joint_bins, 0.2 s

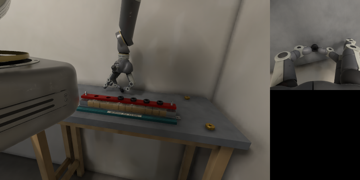R joints 19 49 37 104 -53 48 -61, 594 104 27, 0 4 -100, 2 100 4, 18, tips 0 -22 158, 30 106 172, 0 18 160, -30 109 169. Torso joints 816. Base. Camera 15 -262 268, 85 41 -33, 45 -89 5

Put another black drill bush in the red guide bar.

139 113 134 148 136 119 137 5 128 128 128 128 127 129 128 128 128 128 125 130 128 128 128 128
